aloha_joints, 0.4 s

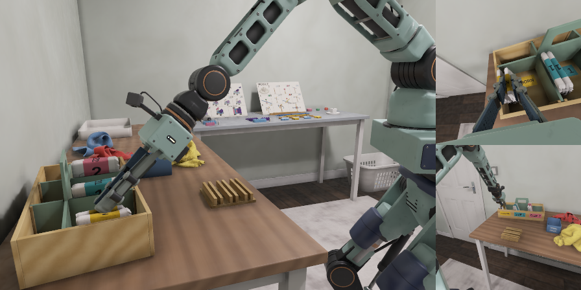R joints -23 50 7 85 -1 -1 -5, 701 373 110, 60 39 -70, 52 -85 -2, 17. Torso joints 353. Base. Camera 442 838 328, 13 -96 -24, -99 -13 -2
[-0.402, 0.880, 0.122, 1.491, -0.016, -0.021, -0.084, 0.12, 0.353, 0.000, 0.000, 0.000]

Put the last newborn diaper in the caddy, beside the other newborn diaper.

[-0.403, 0.812, 0.122, 1.493, -0.012, 0.045, -0.079, 0.12, 0.353, 0.000, 0.000, 0.000]
